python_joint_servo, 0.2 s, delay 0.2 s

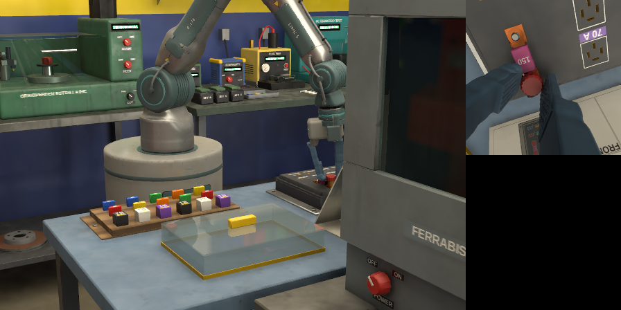R joints -30 29 115 6 31 59, 463 265 75, 5 9 -99, 55 83 10, 26. Torso joints 222. Base. Camera 1660 -702 499, -85 48 -24, 49 87 0
arm.servo_j([-0.526, 0.499, 2.010, 0.096, 0.541, 1.035])
arm.gripper.move(0.026)
torso.move(0.222)
base.move(0.000, 0.000, 0.000)

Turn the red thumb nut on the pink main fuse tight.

arm.servo_j([-0.523, 0.508, 1.992, 0.155, 0.591, 0.467])
arm.gripper.move(0.039)
